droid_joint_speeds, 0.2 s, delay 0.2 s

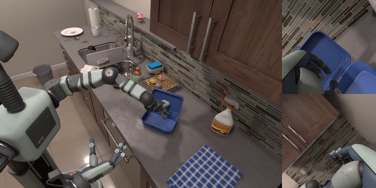R joints 140 61 38 117 -26 -10 23, 487 -98 420, -14 98 15, 99 14 1, 81, tips 13 -10 103, 18 89 104, 3 90 105, -11 90 102. L joints 106 24 55 60 75 23 10, 652 370 113, 17 17 -97, -44 -87 -23, 7, tips 15 -26 90, 15 -54 91, 5 -37 63, -9 -34 56. Torso joints 790. Camera 656 -388 899, -16 74 -65, 98 22 1

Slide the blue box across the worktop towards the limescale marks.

[0.01, 0.01, 0.00, 0.01, 0.00, 0.00, 0.00, 0.00, 0.000, 0.000, 0.000, 0.000, 0.000, 0.000, 0.000, 0.000, 0.000, 0.000, 0.000, 0.000, -0.08, -0.18, -0.18, -0.31, -0.07, -0.23, -0.08, 0.92, 0.000, 0.000, 0.000, 0.000, 0.000, 0.000, 0.000, 0.000, 0.000, 0.000, 0.000, 0.000, -0.001]
